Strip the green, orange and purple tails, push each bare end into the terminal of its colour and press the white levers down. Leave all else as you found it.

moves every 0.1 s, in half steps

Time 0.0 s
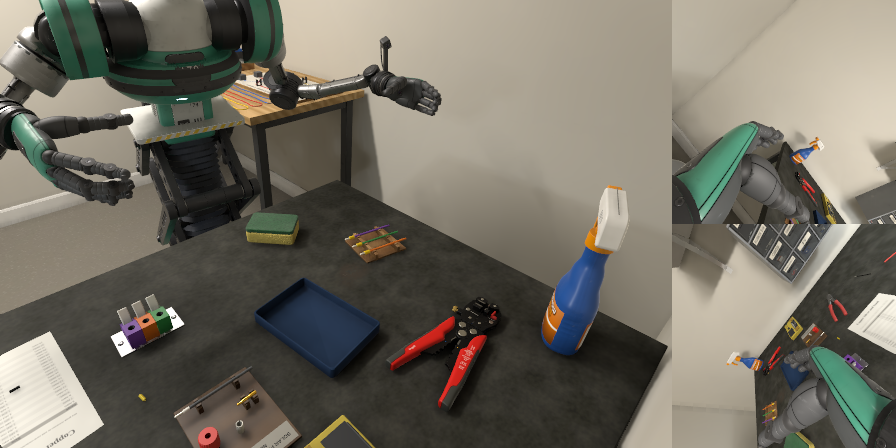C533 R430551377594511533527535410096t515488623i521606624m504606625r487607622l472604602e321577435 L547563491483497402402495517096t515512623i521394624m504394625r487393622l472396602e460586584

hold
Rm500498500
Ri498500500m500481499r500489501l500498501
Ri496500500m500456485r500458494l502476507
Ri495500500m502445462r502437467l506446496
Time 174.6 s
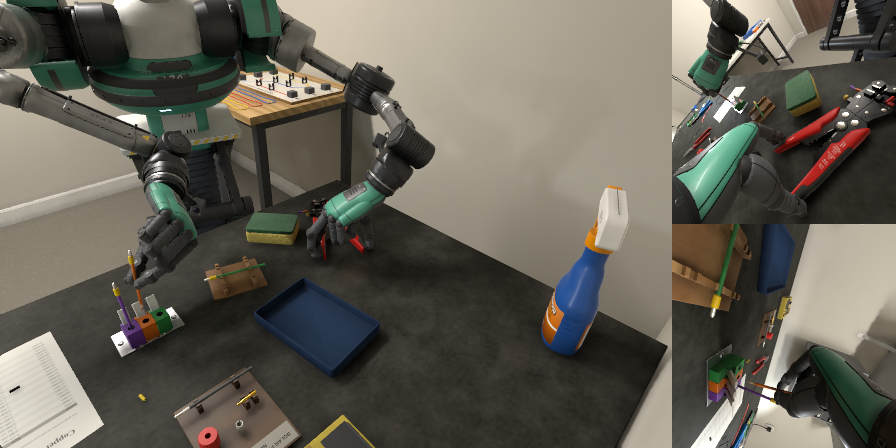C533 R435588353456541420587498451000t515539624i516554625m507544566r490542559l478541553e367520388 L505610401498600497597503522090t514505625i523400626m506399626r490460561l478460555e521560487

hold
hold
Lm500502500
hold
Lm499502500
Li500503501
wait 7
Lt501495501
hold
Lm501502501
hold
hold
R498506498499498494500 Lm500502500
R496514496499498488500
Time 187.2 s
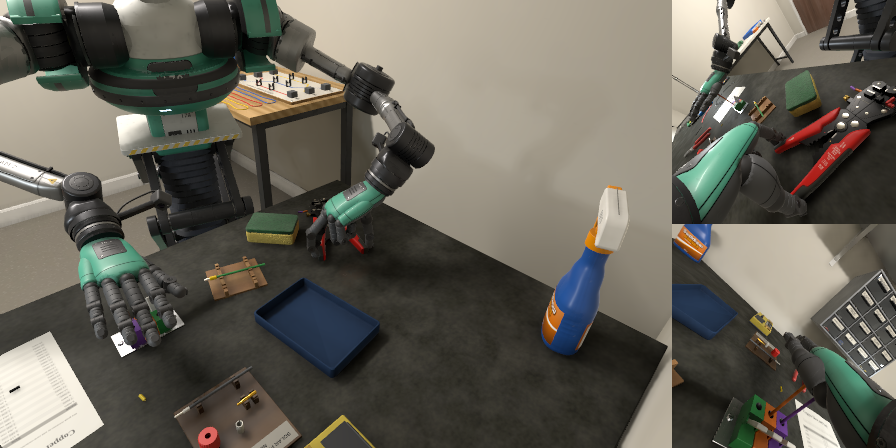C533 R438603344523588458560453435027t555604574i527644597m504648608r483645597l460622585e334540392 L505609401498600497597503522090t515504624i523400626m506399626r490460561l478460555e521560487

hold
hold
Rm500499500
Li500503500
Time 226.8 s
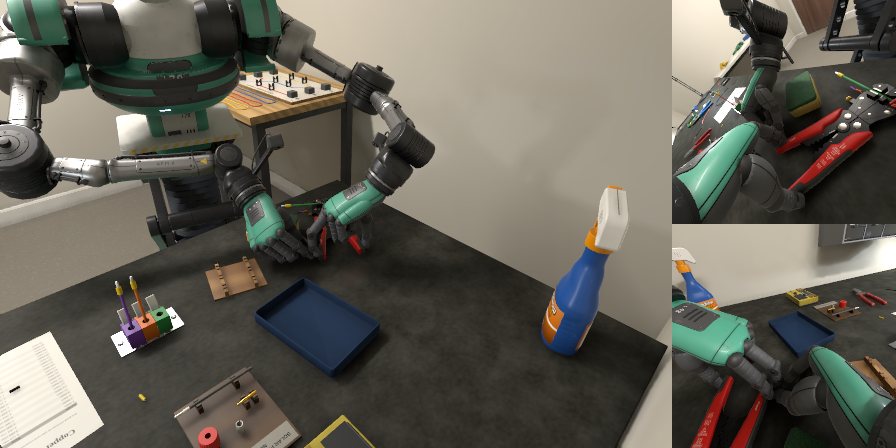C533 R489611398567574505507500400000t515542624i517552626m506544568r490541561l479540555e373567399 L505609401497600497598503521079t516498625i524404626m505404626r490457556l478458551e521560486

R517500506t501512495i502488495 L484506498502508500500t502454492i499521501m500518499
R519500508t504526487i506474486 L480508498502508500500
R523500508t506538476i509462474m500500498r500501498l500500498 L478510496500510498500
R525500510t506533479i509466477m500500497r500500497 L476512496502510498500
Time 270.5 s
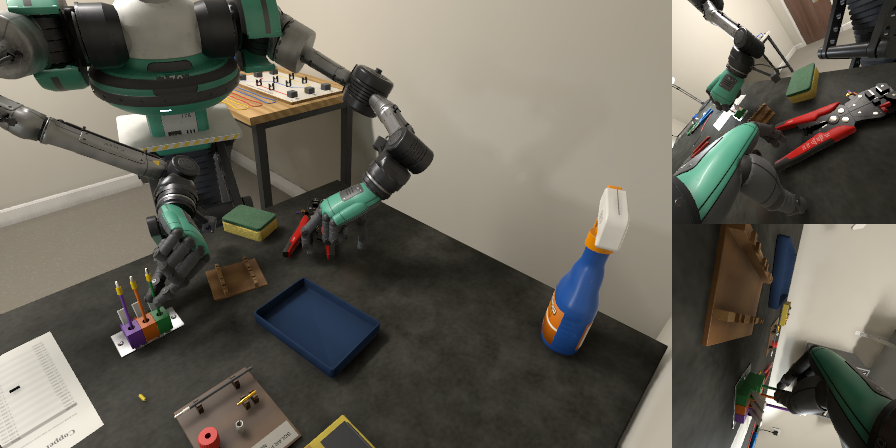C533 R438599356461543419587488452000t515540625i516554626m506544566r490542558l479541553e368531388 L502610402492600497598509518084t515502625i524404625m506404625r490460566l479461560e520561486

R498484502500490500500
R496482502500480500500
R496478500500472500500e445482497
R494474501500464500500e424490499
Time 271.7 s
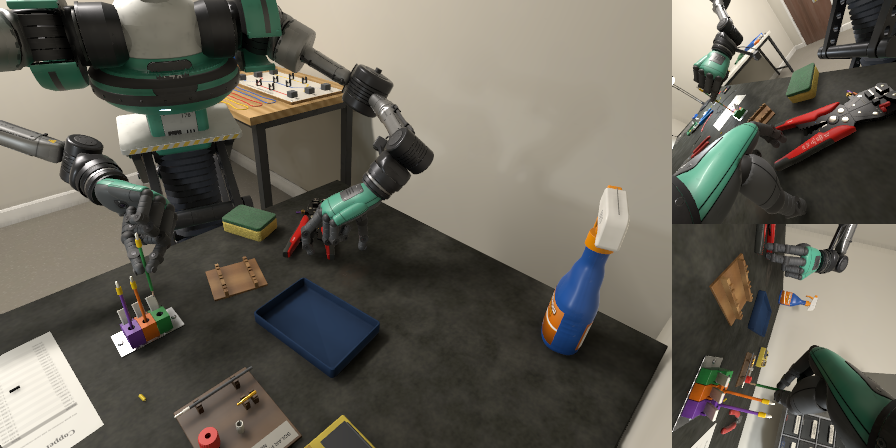C533 R437586356520543412598488517000t515540625i516554626m506544566r490542558l479541553e329526393 L502610402491600497598509518085t515503624i524404625m506404625r490460566l479461560e520561486

R496542498502476500500e481524508
R498532498500482500500
R498520500500490500500 Lt500499500
hold
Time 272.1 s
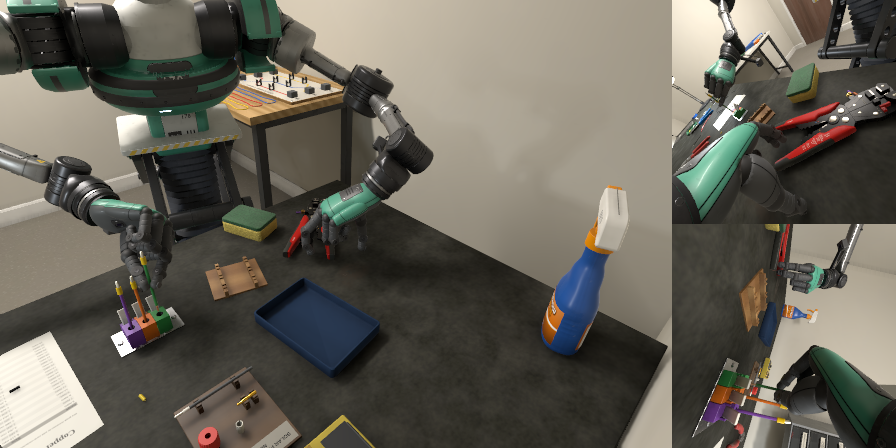C533 R437592356530543415596488527000t515540625i516554626m506544566r490542558l479541553e326530394 L502610402492600497598509518084t515503625i524404625m506404625r490460566l479461560e520561486

hold
Lt500499500
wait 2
R500502500504500498500
R498506500506500495500
R498510500 Lt500498500
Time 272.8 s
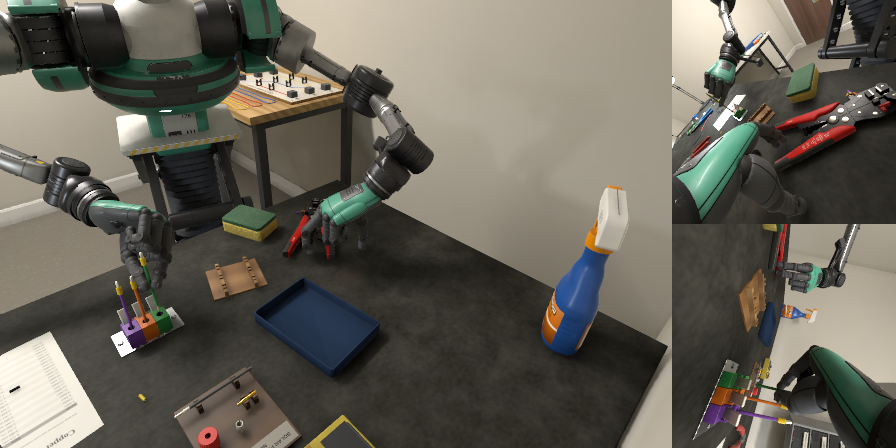C533 R437592356530544416595486527000t515540625i516554626m506544566r490542558l479541553e326531395 L502610402492600497598509518084t515503624i524404625m506404625r490460566l479461560e520561486

R498512500
R500508500
R500508500
R500508500
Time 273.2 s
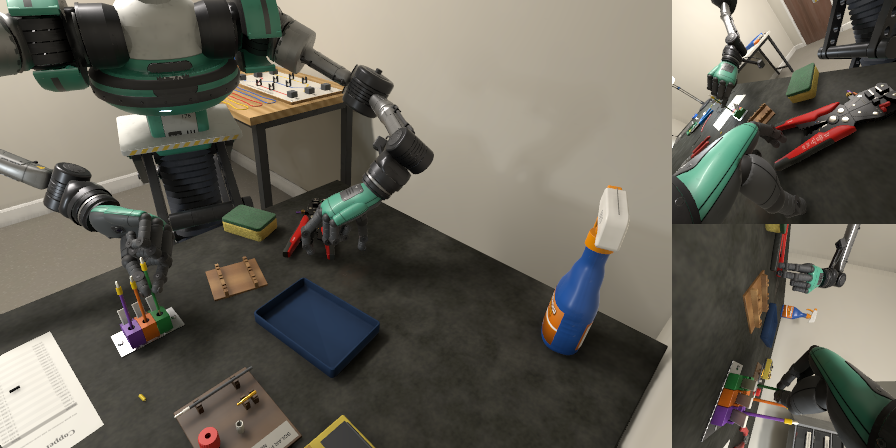C533 R437594356531545416595485527000t515540625i516554626m506544566r490542558l479541553e326533394 L502610402492600497598509518084t515503624i524404625m506404625r490460566l479461560e520561486

R500506500
hold
hold
R500500500 Lt501498500
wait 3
R500494502 Lt500499501
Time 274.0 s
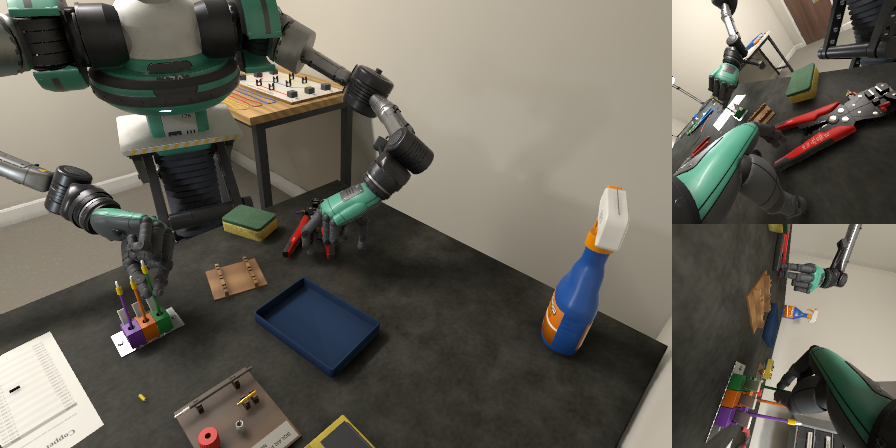C533 R437595356530545416595485527000t515540625i516554626m506544566r490542558l479541553e326533394 L502610402492600497598509518083t515502624i524404625m506404625r490460566l479461560e520561486

R500490500
R500486500
R500486500
R500490500
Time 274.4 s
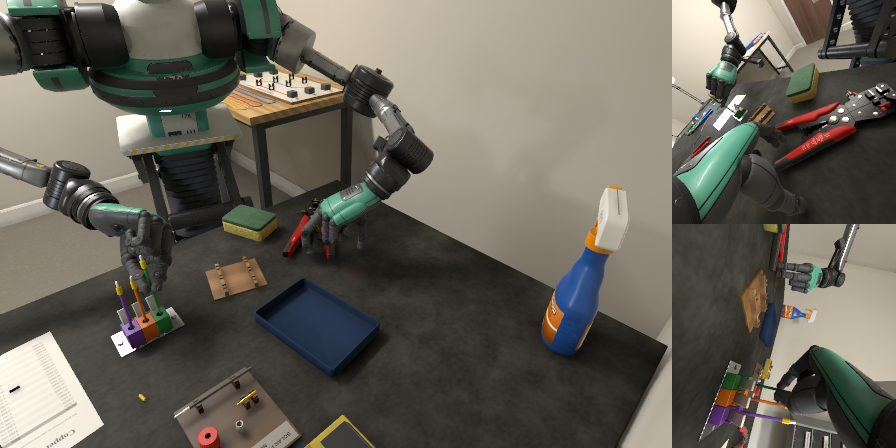C533 R437593356531545416595485527000t515540625i516554626m506544566r490542558l479541553e325532395 L502610402492600497598509518083t515502625i524404625m506404625r490460566l479461560e520561486

hold
R500504500
R500508500
R500510500 Lt500500499
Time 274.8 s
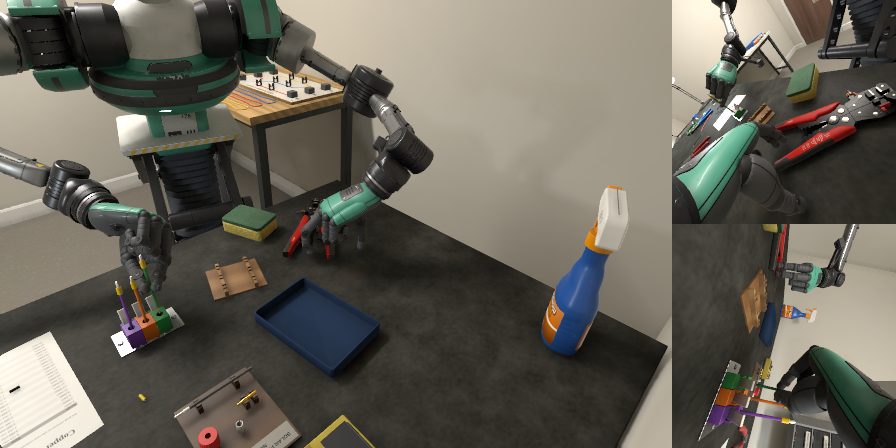C533 R437593356530545416595485527000t515540625i516554626m506544566r490542558l479541553e325532395 L502610402492600497598509518083t515502625i524404625m506404625r490460566l479461560e520561486

R502508500500502500500
R504504502500512500500
R504500502500522502500
R506498501500530502500e542492482 Lt500500501
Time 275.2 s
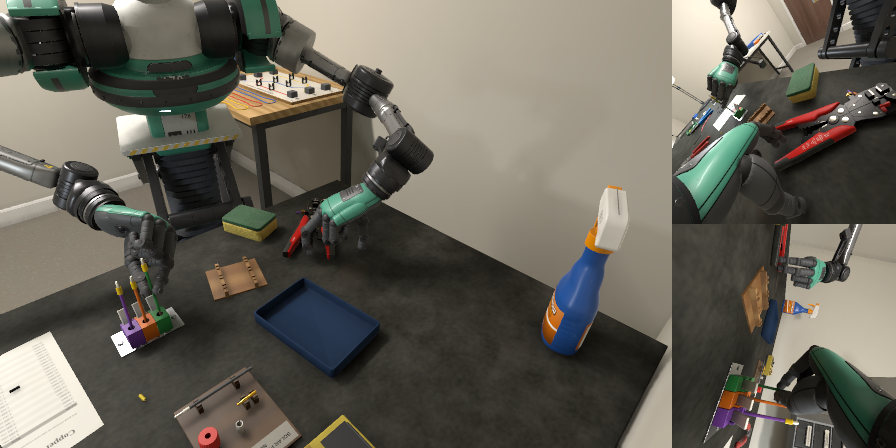C533 R437594356526545415597485522000t515540625i516554626m506544566r490542558l479541553e328533393 L502610402492600497598509518084t515503624i524404625m506404625r490460566l479461560e520561486

R506498501498534502500
R506500503498534502500
R506502501500534502500
R506500499500536500500
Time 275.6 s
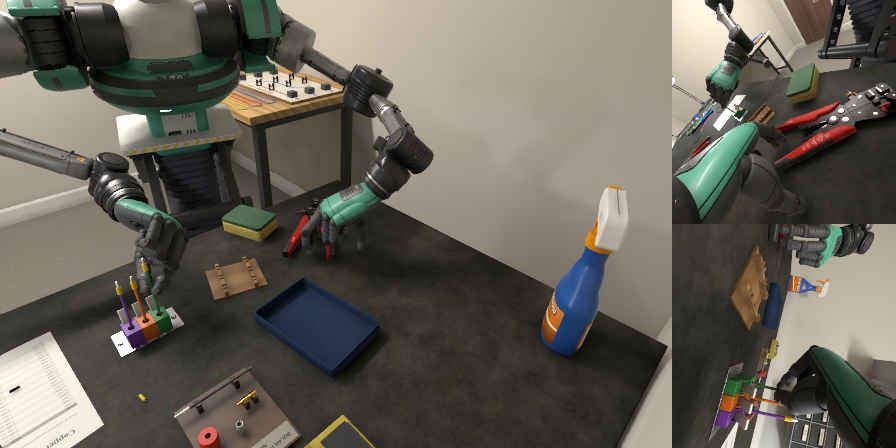C533 R437594356505545411599487499000t515540625i516554626m506544566r490542558l479541553e338533390 L502610402492600497598509518084t515502625i524404625m506404625r490460566l479461560e520561486

R506500499498536502500e561510486
R508500501498534502500
R508498499498534502500
R506500499498534502500
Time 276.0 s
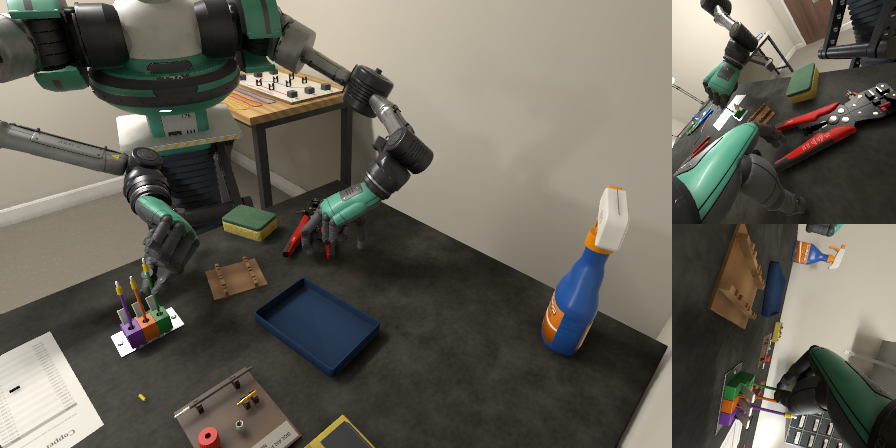C533 R438594356480544413595488472000t515540625i516554626m506544566r490542558l479541553e350536388 L502610402492600497598509518084t515502625i524404625m506404625r490460566l479461560e520561486

R506498499498534502500 Lt500500499
R506500499498534500500
R506500499498532500500e555514503 Lt500501499
R506500497500530500500
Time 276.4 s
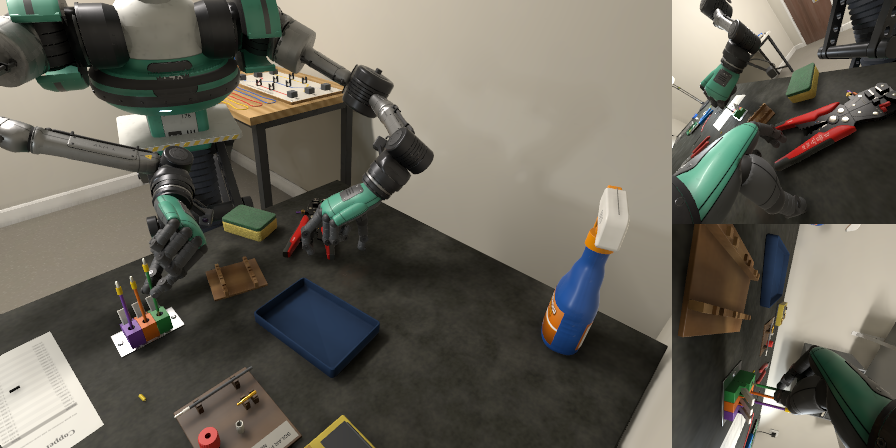C533 R438595356460543419586488451000t515540625i516554626m506544566r490542558l479541553e361540388 L502610402492600497598509518084t515503624i524404625m506404625r490460566l479461560e520561486

R506500497500528500500
R504502498500530500500
R504502498500530500500 Lt500500501
R504500498500530500500
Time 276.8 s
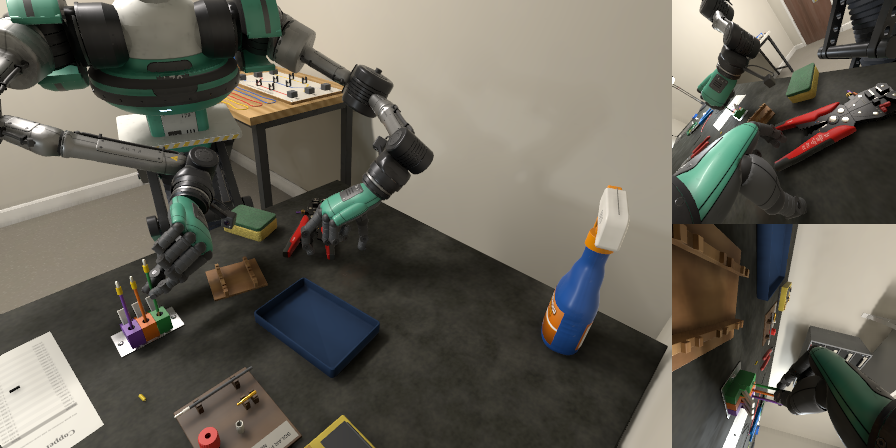C533 R438595356444544430574488434000t515540625i516554626m506544566r490542558l479541553e370544389 L502610402492600497598509518084t515503624i524404625m506404625r490460566l479461560e520561486

R504500498498528500500
R504500496498528500500
R504500498500528500500
R504498498500528500500e542506514
